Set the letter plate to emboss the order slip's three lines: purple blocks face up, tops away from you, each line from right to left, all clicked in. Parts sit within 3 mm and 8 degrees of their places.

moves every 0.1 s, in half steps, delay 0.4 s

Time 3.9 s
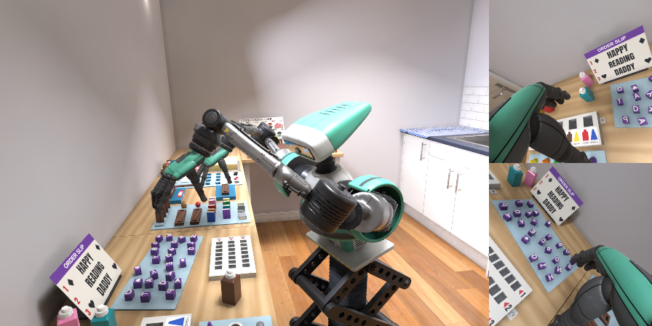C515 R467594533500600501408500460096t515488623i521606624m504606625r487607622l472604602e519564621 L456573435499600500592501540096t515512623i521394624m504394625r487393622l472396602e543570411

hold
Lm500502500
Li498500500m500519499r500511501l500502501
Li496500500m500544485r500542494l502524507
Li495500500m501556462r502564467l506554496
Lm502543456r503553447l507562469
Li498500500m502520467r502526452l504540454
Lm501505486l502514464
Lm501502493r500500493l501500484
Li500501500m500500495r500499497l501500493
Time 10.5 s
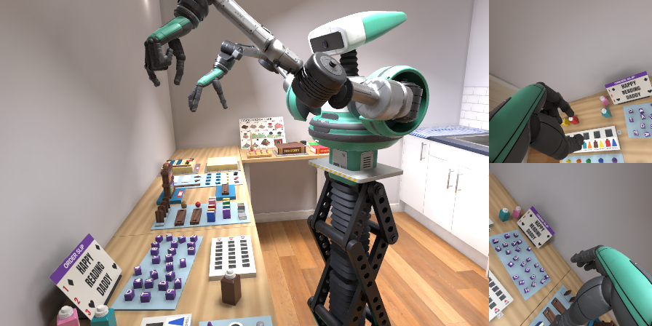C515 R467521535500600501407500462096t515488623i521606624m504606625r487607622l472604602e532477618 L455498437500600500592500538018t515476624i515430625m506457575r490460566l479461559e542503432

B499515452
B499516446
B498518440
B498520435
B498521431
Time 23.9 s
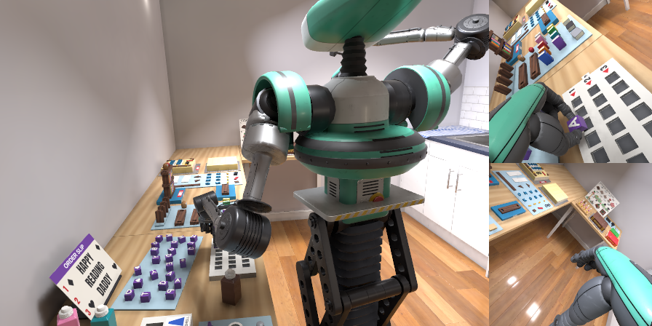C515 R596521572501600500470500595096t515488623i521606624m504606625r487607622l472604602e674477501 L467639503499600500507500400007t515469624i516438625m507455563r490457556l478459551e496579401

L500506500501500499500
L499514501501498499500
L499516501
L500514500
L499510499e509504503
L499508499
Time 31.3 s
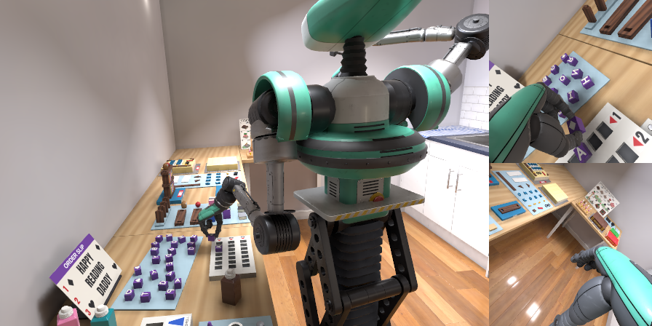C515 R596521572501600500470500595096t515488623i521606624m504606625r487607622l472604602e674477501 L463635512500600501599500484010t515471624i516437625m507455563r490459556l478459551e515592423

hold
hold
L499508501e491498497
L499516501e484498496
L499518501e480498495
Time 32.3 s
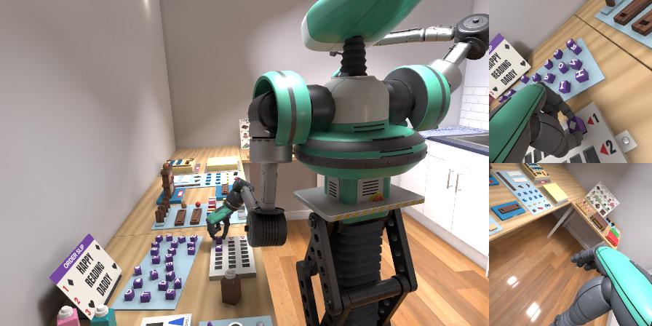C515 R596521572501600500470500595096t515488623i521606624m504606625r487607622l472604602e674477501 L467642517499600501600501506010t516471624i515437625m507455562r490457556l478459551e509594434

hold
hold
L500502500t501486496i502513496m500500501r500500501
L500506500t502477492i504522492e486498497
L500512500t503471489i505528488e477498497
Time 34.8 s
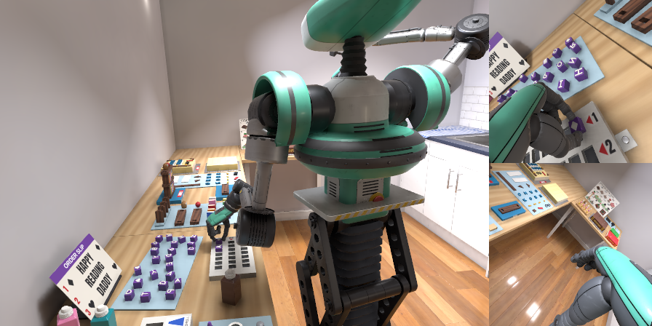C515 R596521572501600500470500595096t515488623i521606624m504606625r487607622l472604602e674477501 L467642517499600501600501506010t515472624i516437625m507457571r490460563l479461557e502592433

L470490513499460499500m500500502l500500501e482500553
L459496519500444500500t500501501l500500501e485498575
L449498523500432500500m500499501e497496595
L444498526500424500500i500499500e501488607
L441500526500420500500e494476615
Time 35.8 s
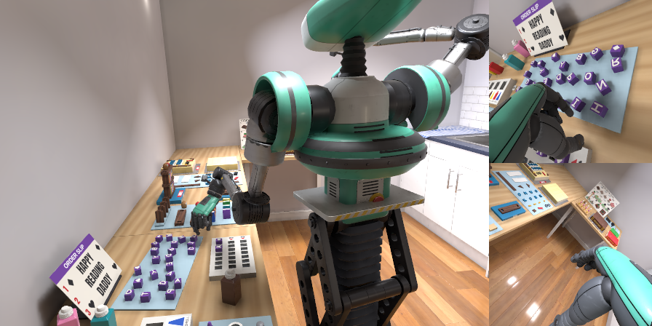C515 R596521572501600500470500595096t515488623i521606624m504606625r487607622l472604602e674477500 L450637524499600501567500574019t515477625i515430625m507456574r490460566l478461559e500590460

L489516503500486500500
hold
hold
hold
L500512497
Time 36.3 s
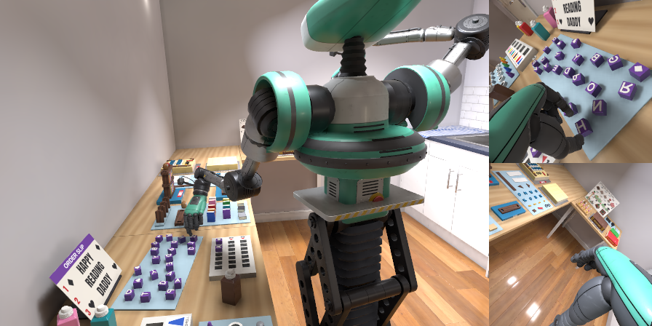C515 R595521572501600500470500595096t515488623i521606624m504606625r487607622l472604602e674477500 L441640528499600500529500596019t515477625i515430625m507456574r490460566l478461559e494579480

L500522497
L500526497
L501522499501500501500t500496500i500501501
Lt500494500i500507501
L500504500i501510500
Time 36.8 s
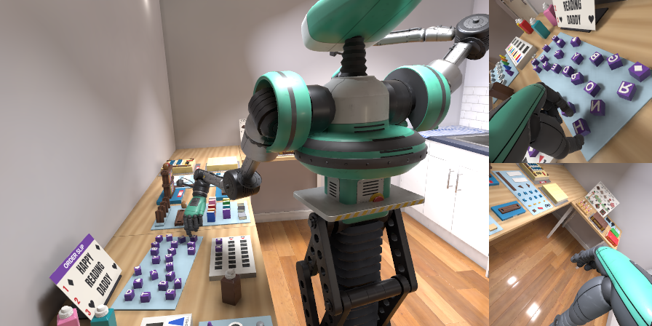C515 R596521572501600500470500595096t515488623i521606624m504606625r487607622l472604602e674477501 L441642528499600500529500596019t515477625i515430625m507456574r490460566l478461559e494578482

L500500500t500494500i500507500
Lt500498500
Lt500495498i500505498
Lt501491497i502510497m500500497r500499498l501500498
Lt501488496i502513496r500500497
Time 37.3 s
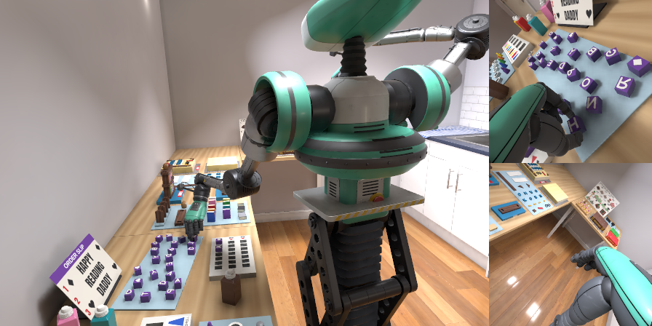C515 R596521572501600500470500595096t515488623i521606624m504606625r487607622l472604602e674477501 L441645528499600501529500596011t515472625i515436626m507456574r490460566l478461559e494578482

L500496500m500500497l501500497
L500480500m500500497r500500497
L501462499500502500500m500500497r500500497l500500498
L507456496500510500500m500500497l500500498
L517460489500522500500m500500497r499500497l500500498
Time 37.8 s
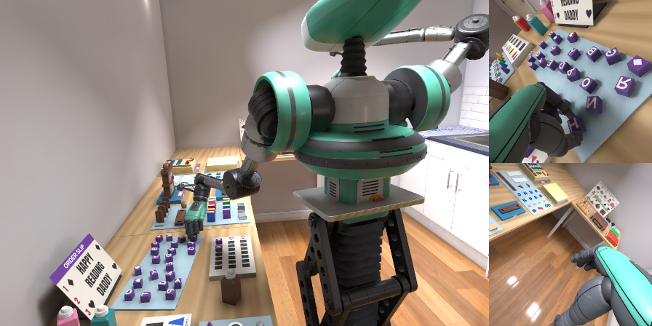C515 R596521572501600500470500595096t515488623i521606624m504606625r487607622l472604602e674477501 L441645528499600501529500596010t515471624i515437625m507456572r491460564l479460557e494578482

L529470478499540501500
L541482470499556501500m500500497r500499497l500499498
L553492463499568499500e521546392
L559498460499576499500m500500497r500499498l500499498e514538377
L563500458500580500500e508526371
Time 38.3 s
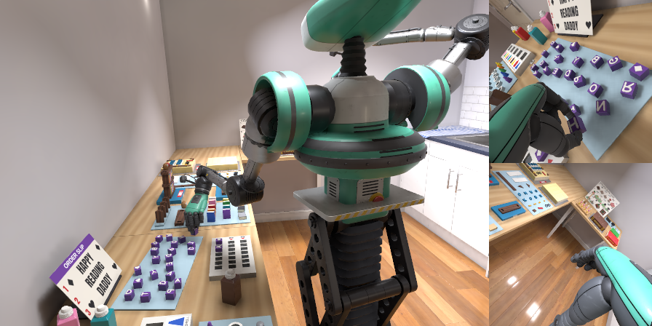C515 R596521572501600500470500595096t515488623i521606624m504606625r487607622l472604602e674477501 L445635526498600501544500590010t515471624i515437625m507456567r490460559l479460554e498584473

L562502460500578500500e501512373
L555506464499572499500m500499499r500499499l500499499e493500387
L548514468499562499500e489492403
L535522476500546500500
L522524486500530500500r499498499
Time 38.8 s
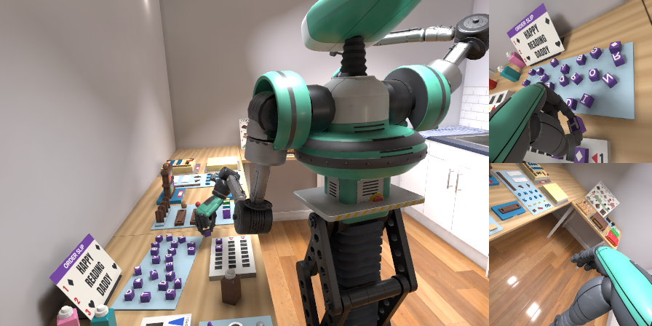C515 R596521572501600500470500595096t515488623i521606624m504606625r487607622l472604602e674477501 L460634515498600501590501543010t515471624i515437625m507456564r490459557l478459552e501593442

L511516494501514499500
hold
hold
hold
L497508500499500499500
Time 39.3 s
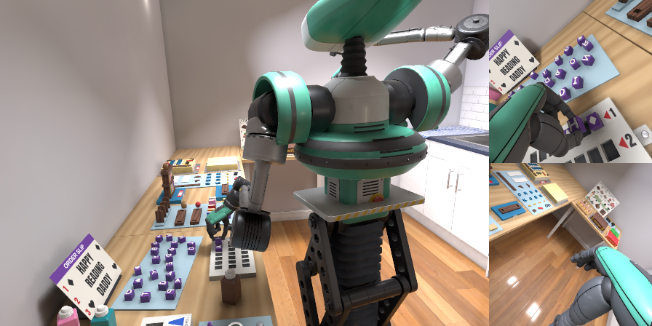C515 R596521572501600500470500595096t515488623i521606624m504606625r487607622l472604602e674477501 L468639510499600500600501507010t515471624i515437625m507455563r490457556l478458551e499591426

L496516501
L496516501499500501500
L499514501
L500510500
L500508500
L500506500
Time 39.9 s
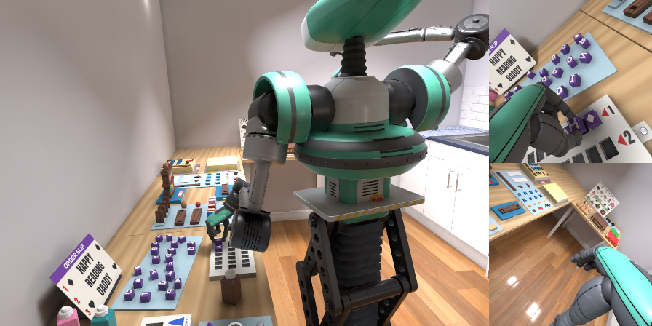C515 R596521572501600500470500595096t515488623i521606624m504606625r487607622l472604602e674477501 L468641510500600500600500507010t515471624i515437625m507455563r490457556l478458551e499591426

hold
hold
hold
L500502500t501485496i502514496
L500506500t502477493i504522492r500500501
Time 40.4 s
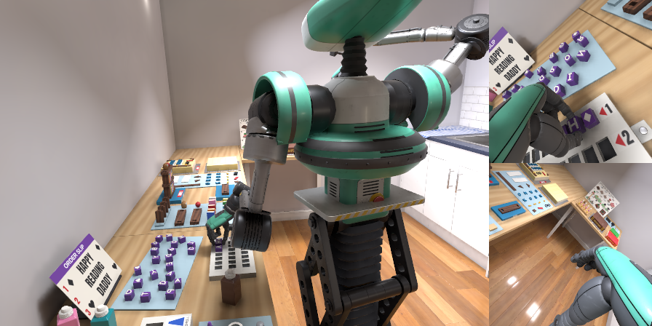C515 R596521572501600500470500595096t515488623i521606624m504606625r487607622l472604602e674477500 L467643510499600500600501507010t515471624i515437625m507455563r490457556l478458551e499591426

L500512500t502474491i504524490
L500516500
L499522499t503476492i504523491r500500499
L499524499
hold
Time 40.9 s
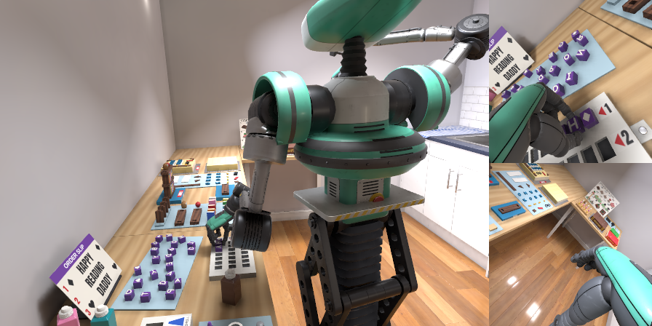C515 R596521572501600500470500595096t515488623i521606624m504606625r487607622l472604602e674477501 L467644510499600500600501507010t515471624i515438625m507455563r490457556l478458551e499591426

L499522499t502482495i503518494
L499512499t501494499i501506499
L499502499t500501500i500499500r500500501
L500494500
L500490500
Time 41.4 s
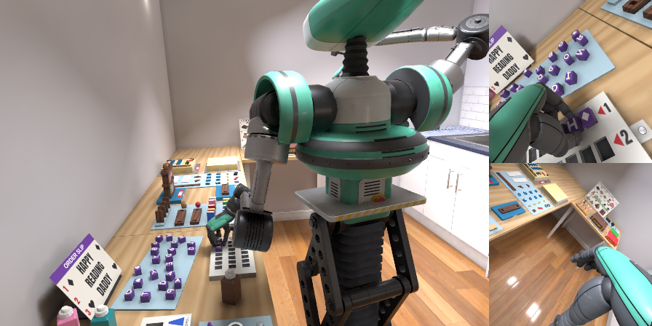C515 R596521571501600500470500595096t515488623i521606624m504606625r487607622l472604602e674477500 L468645510498600501600501507009t514470624i515438625m507455563r490457556l478458551e500591426

hold
Lr500500499
hold
L500498500t500498500i500502500
hold
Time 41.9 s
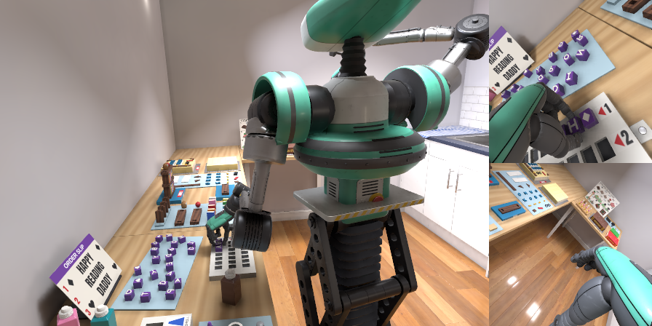C515 R595521572501600500470500595096t515488623i521606624m504606625r487607622l472604602e674477501 L467643510499600500600501507013t514473624i515436625m507455563r490457557l478458551e500591426

Lt500497499
L500498500t500503499i500495499m500500501r500500501l500500501
L500494500t501504499i500494499m500502504r500500503l500501504
L500486500t501505500i500493500m500501504r500501503l500501503
L499474499t501502500i500497500m499502508r500502506l501502505
L496470490t500501501m499500506r500501504l500500503e489494489
L490476476500502500500m499500506r500500504l500500503
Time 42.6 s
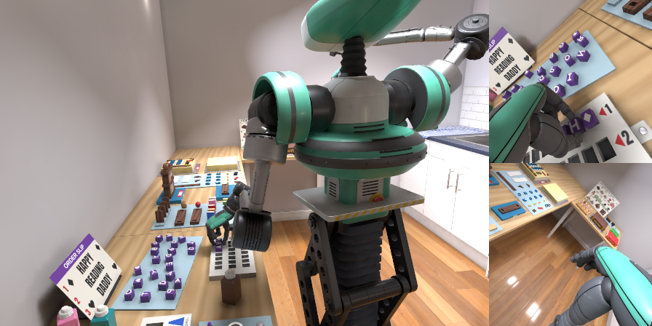C515 R596521572501600500470500595096t515488623i521606624m504606625r487607622l472604602e674477501 L467643510499600500600501507014t514474624i515434625m507455563r490457556l478458551e500591426

L478486454500504500500m500500502r500500502l500500502
L467494428500504500500m500500502r500500502
L457498404500506500500
L451500387500508500500r500500502l501500501
L446500380500508500500r500501501
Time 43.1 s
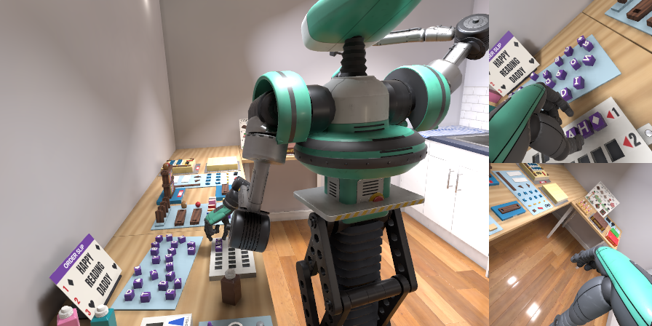C515 R596521572501600500470500595096t515488623i521606624m504606625r487607622l472604602e674477501 L467637508499600500600501506019t515477624i515430625m506457572r490458563l478460557e498590423

L445498379500506500500r500501501e496418395
L445498379500506500500r500501501l500501501
L446500380500508500500
L449502386500508500500e546436436
L455500397500506500500e573466460
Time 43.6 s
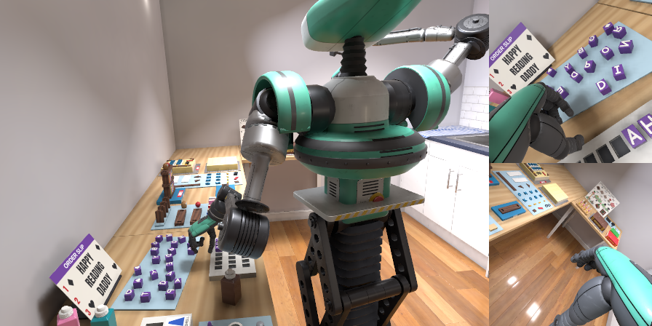C515 R596521572501600500470500595096t515488623i521606624m504606625r487607622l472604602e674477501 L455637483499600501600501500019t515477625i515430625m506457573r490459565l479460559e496578399

L464506417499504501500e575492481
L475518442e555506495
L485522466499502501500e533512504
hold
L497502497
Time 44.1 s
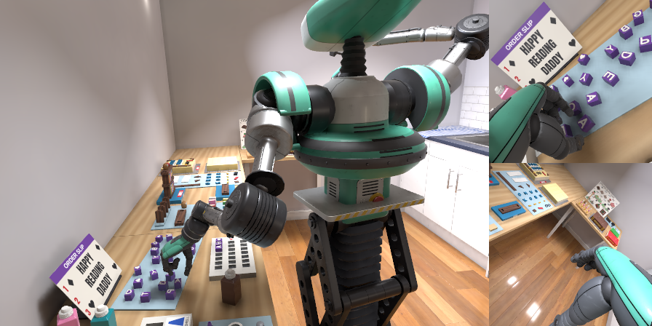C515 R596521572501600500470500595096t515488623i521606624m504606625r487607622l472604602e674477501 L440637452500600501600500493019t515477625i515429625m506457573r490460566l478461560e507559379

hold
hold
L501510501e509510506
L503520503503502500500e514516511
L501524501e513516510
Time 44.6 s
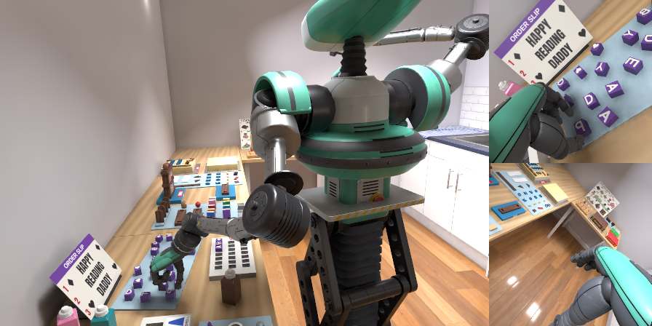C515 R596521572501600500470500595096t515488623i521606624m504606625r487607622l472604602e674477501 L438640445499600500600501491019t515477625i515430625m506457573r490460566l478461560e511561379

L501522499
L500514500
hold
hold
Lt500496500
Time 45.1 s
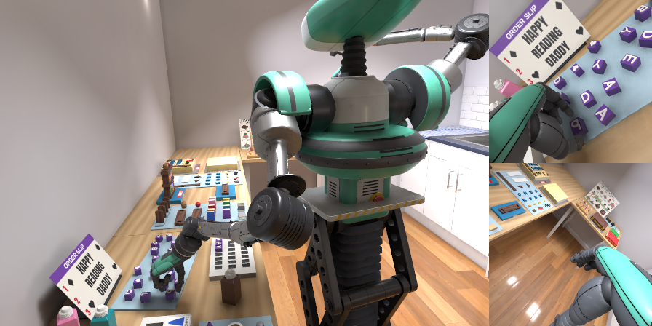C515 R596521572501600500470500595096t515488623i521606624m504606625r487607622l472604602e674477501 L438644446499600501600501491019t515477625i515430625m506457573r490460566l478461560e513564381

Lt500494500i500507501
Li500510501
Lt500495500
Lt500495500
Lt501496499i501505498
Lt501491497i502509497m500500498r500500498l501500498
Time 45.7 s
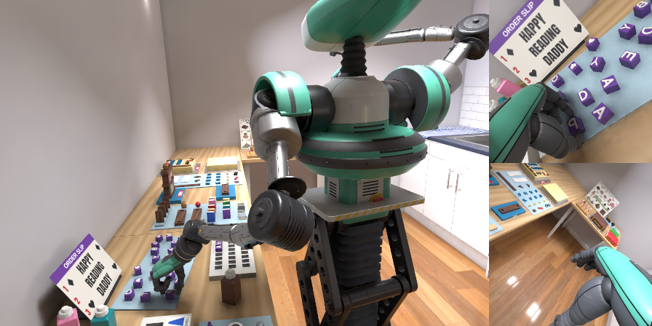C515 R596521572501600500470500595096t515488623i521606624m504606625r487607622l472604602e674477500 L438645446499600501600501491016t515474625i515430625m506457573r490460566l478461560e513564381

Lt501489496i502512496m500500497r500500497
L500498500t501488497l501499497
L500482500t501488497m500500497r500500497
L501462501m500500497r500500497l501500497
L507454513m500500497l500500498
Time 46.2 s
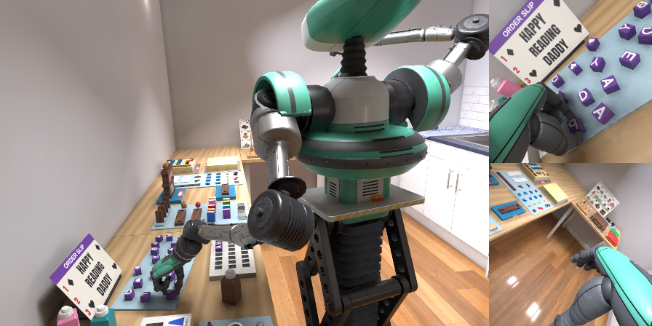C515 R596521572501600500470500595096t515488623i521606624m504606625r487607622l472604602e674477501 L438645446499600501600501491010t515472625i516437626m506457574r490460566l478461559e513564381

L516458527500498500500i502512496m500500497r500500497l500500498
L529470548500494500500m500500497r500500497l500500498e502518513
L538482567499494499500
L548492583499494499500m500500497r500499497l500499498
L553498591500492500500e492554548
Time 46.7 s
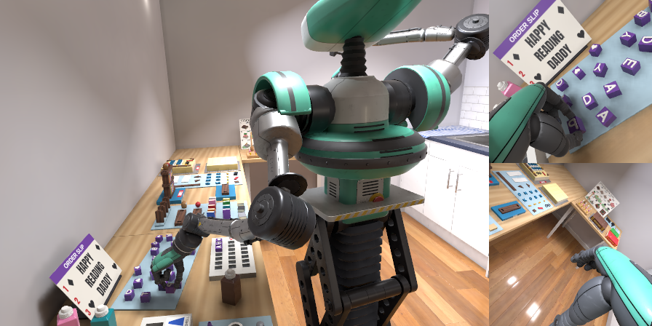C515 R596521572501600500470500595096t515488623i521606624m504606625r487607622l472604602e674477501 L438639447499600501600501491010t515471624i516437626m506457569r490460561l479461555e514562380

L556500597500492500500e477552553
L556498597500492500500i501511497m500499498r500499499l500499499e477554561
L556500594500492500500e491558572
L556502594500492500500e485552575
L552506587499494499500m500499500r499499499e475542571
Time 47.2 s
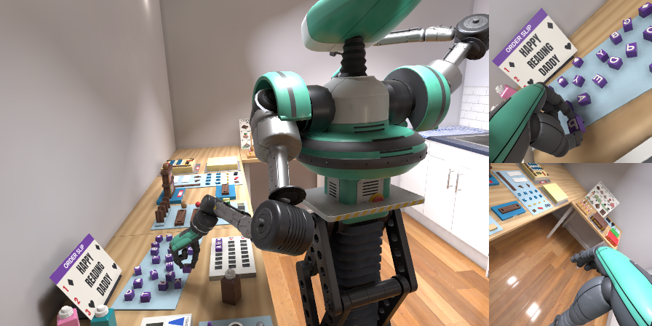C515 R596521572501600500470500595096t515488623i521606624m504606625r487607622l472604602e674477500 L449634464499600501600501497010t515471624i516438625m506456565r490459557l479460552e514571387

L543512573499494499500e484534565
L532522553e499524552
L522524535501496499500e506516534
L511516517
hold
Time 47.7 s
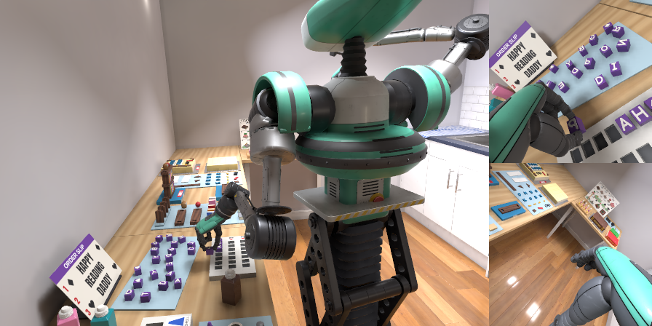C515 R596521572501600500470500595096t515488623i521606624m504606625r487607622l472604602e674477500 L464635489499600501600501504010t515471624i515437626m506455563r490458556l478459551e509585405

L500500500
hold
hold
L499508501
L497514500
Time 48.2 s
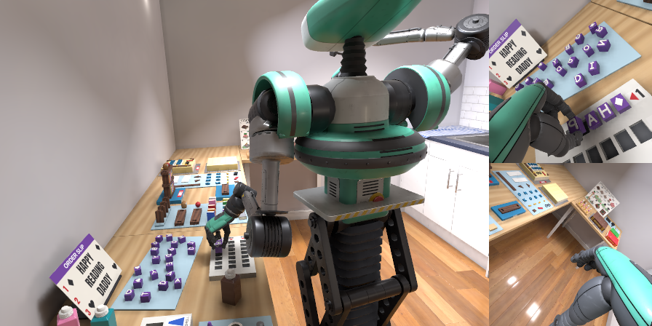C515 R596521572501600500470500595096t515488623i521606624m504606625r487607622l472604602e674477501 L469639497499600501600501507010t515471624i515437626m506455563r490458556l478459551e509589413

L497516500
L499514501
L500512500e493500501
L500508500e484498499
Le487498499
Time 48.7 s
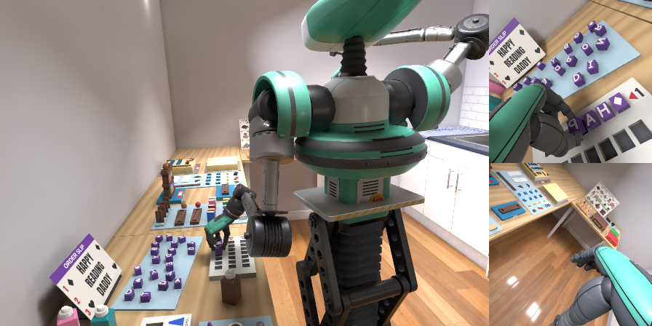C515 R596521572501600500470500595096t515488623i521606624m504606625r487607622l472604602e674477501 L468641497499600501600500507010t515471624i515437626m506455563r490458556l478459551e509589413

L500502500
hold
hold
L500502500t501486496i502514495r500499500
L500506500t502480494i503519493
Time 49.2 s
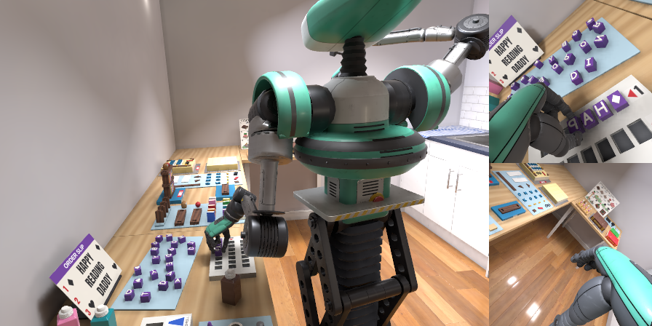C515 R596521572501600500470500595096t515488623i521606624m504606625r487607622l472604602e674477501 L468643497499600501600501507010t515471624i515437626m506455563r490458556l478459551e507589413

L500512500t502479493i503520492
L501516499t503477492i504521492
L500520497t503476492i504522492
L499524499t503475491i504523491
Li504524490
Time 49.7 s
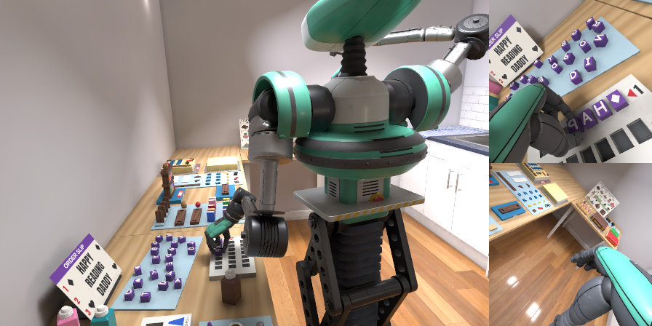C515 R596521572501600500470500595096t515488623i521606624m504606625r487607622l472604602e674477501 L468644497499600501600501507010t515471624i515438625m506455563r490457556l478459551e507589413

L499522499t502481494i503519493
L499512499t501494499i501507499
L500502500t500501500i500499500
L500494500i500499500
L500490500
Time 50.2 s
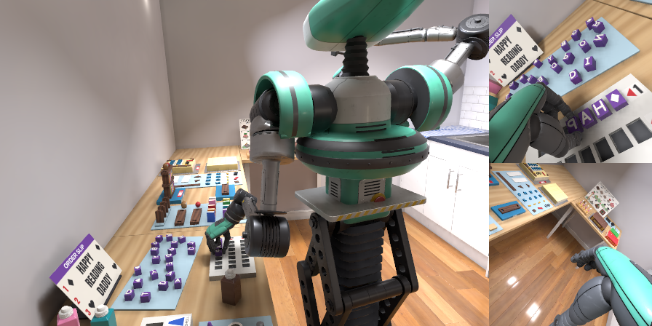C515 R597521572501600500470500595096t515488623i521606624m504606625r487607622l472604602e674477501 L468645497499600502600501507009t515471624i516438625m506455563r490457556l478459551e508589414

L500490500
Li500501500
Lt500498500
Lt500498500i500502500
Lt500501500i500499500
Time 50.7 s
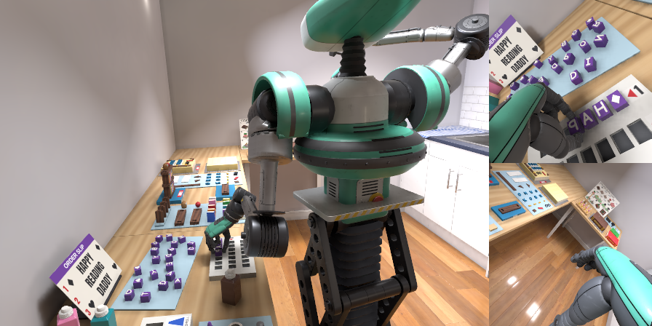C515 R595521572501600500470500595096t515488623i521606624m504606625r487607622l472604602e674477501 L468643497500600501600500507013t515474624i516436625m506455563r490457556l478459551e508589413

L500496500t500504500i500494500m500502503r500501502l500501501
L500492500t500505500i500493499m500501503r500502506l501503503
L500482500t500503500m500501507r500501505l501502505
L497472500t500501500i499498500m500501507r500501503
L487472502499506501500m500500507r500500502l500500502
L473478505499516501500r500500502l500500502e469492492
